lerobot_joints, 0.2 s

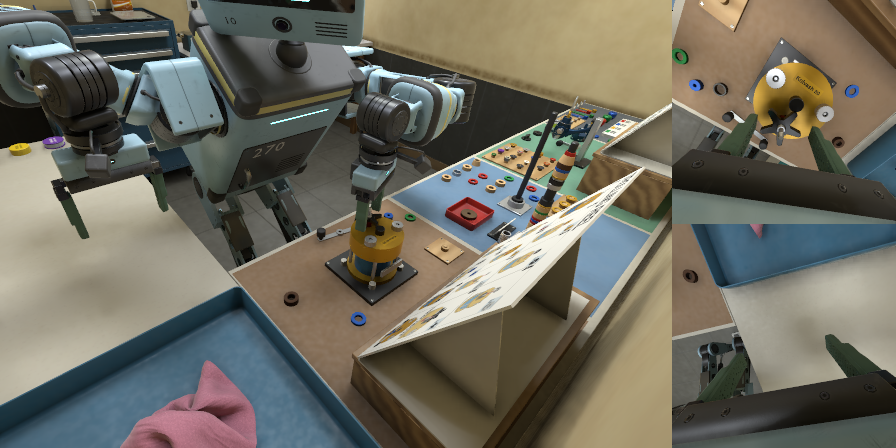R joints 68 128 -22 131 124 -82 20, 295 -439 211, 0 0 -100, 0 -100 0, 110. L joints 131 7 -84 91 -83 97 -73, 468 -40 141, 0 0 -100, 37 -93 0, 72. Torso joints 292. Base. Camera 862 -513 577, -57 55 -61, 66 75 6
{"right_j1.pos": 67.7, "right_j2.pos": 127.9, "right_j3.pos": -22.3, "right_j4.pos": 131.0, "right_j5.pos": 124.2, "right_j6.pos": -81.8, "right_j7.pos": 20.2, "right_grip.pos": 100, "left_j1.pos": 130.9, "left_j2.pos": 6.7, "left_j3.pos": -83.7, "left_j4.pos": 91.2, "left_j5.pos": -83.0, "left_j6.pos": 97.0, "left_j7.pos": -72.8, "left_grip.pos": 65, "t1.pos": 292.3, "forward.pos": 0.0, "left.pos": 0.0, "turn_left.pos": 0.0}

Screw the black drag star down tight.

{"right_j1.pos": 67.7, "right_j2.pos": 128.0, "right_j3.pos": -22.3, "right_j4.pos": 131.0, "right_j5.pos": 124.3, "right_j6.pos": -81.9, "right_j7.pos": 20.2, "right_grip.pos": 100, "left_j1.pos": 132.4, "left_j2.pos": 7.0, "left_j3.pos": -85.4, "left_j4.pos": 91.0, "left_j5.pos": -81.6, "left_j6.pos": 95.4, "left_j7.pos": -45.9, "left_grip.pos": 65, "t1.pos": 291.9, "forward.pos": 0.0, "left.pos": 0.2, "turn_left.pos": 0.0}
